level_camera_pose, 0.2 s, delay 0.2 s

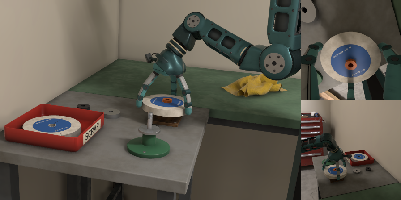R 72 377 1144, 0 100 0, 97 0 23, 148, tips 0 -85 151, 72 42 152, -73 42 152. Base. Camera 434, 2 31 95, 100 -6 0
R518594536500600500597500523148t500500500i500500500m500500500 B500500500

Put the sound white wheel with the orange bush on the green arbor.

R518594536500600500597500523131t500514504i478487505m522487505
